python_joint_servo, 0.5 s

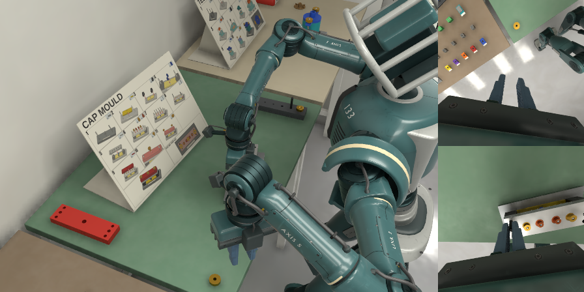R joints 102 -5 -106 87 -76 74 -105, 376 108 98, 0 0 -100, 24 -97 0, 7. L joints 72 112 -40 117 113 -116 -33, 220 479 301, 0 0 -100, -72 -70 0, 24. Torso joints 400. Base. Camera 61 967 1046, 29 -68 -68, -92 -40 1
right.servo_j([1.786, -0.092, -1.851, 1.523, -1.331, 1.289, -1.838])
right.gripper.move(0.007)
left.servo_j([1.256, 1.954, -0.695, 2.034, 1.971, -2.021, -0.574])
left.gripper.move(0.024)
torso.move(0.400)
base.move(0.000, 0.000, 0.000)

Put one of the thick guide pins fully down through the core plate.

right.servo_j([1.754, -0.099, -1.878, 1.518, -1.361, 1.260, -1.832])
right.gripper.move(0.000)
